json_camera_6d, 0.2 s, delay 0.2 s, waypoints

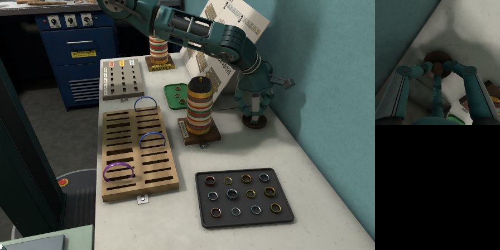R 191 -33 788, 13 77 62, -91 35 -24, 22, tips 0 -21 153, 18 10 153, -15 9 152. Base. Camera 1325, 1 -77 -64
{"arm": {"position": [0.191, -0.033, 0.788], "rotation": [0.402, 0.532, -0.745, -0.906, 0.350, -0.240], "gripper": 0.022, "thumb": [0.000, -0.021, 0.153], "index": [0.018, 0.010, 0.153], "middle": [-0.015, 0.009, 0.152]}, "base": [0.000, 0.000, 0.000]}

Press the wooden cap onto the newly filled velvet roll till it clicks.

{"arm": {"position": [0.192, -0.045, 0.779], "rotation": [0.403, 0.533, -0.744, -0.906, 0.349, -0.241], "gripper": 0.004, "thumb": [0.000, -0.002, 0.144], "index": [-0.004, -0.004, 0.140], "middle": [0.001, -0.001, 0.142]}, "base": [0.000, 0.000, 0.000]}
